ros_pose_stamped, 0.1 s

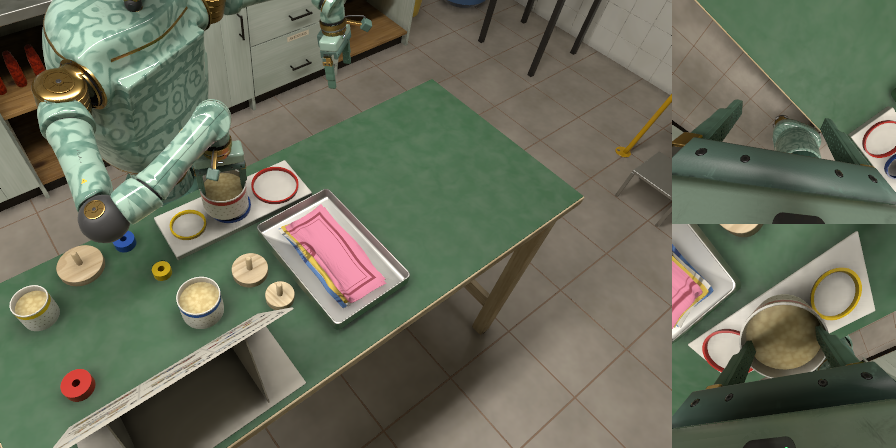R 394 -134 952, -1 0 -100, -70 -72 1, 85. L 450 330 1016, 18 3 -98, 17 -99 0, 110. Base. Camera 997 -743 1905, -26 54 -80, 87 49 5
right_pose: {position: {x: 0.3940, y: -0.1338, z: 0.9519}, orientation: {x: 0.927, y: -0.375, z: -0.004, w: 0.004}}
right_gripper: {position: 0.0849}
left_pose: {position: {x: 0.4504, y: 0.3297, z: 1.0157}, orientation: {x: -0.993, y: -0.083, z: -0.089, w: 0.009}}
left_gripper: {position: 0.1100}
base: {forward: 0.0000, left: 0.0000, turn_left: 0.000}

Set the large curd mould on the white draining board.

right_pose: {position: {x: 0.4000, y: -0.1146, z: 0.9525}, orientation: {x: 0.927, y: -0.375, z: -0.004, w: 0.002}}
right_gripper: {position: 0.0959}
left_pose: {position: {x: 0.4498, y: 0.3296, z: 1.0161}, orientation: {x: -0.992, y: -0.083, z: -0.090, w: 0.009}}
base: {forward: 0.0000, left: -0.0001, turn_left: 0.000}
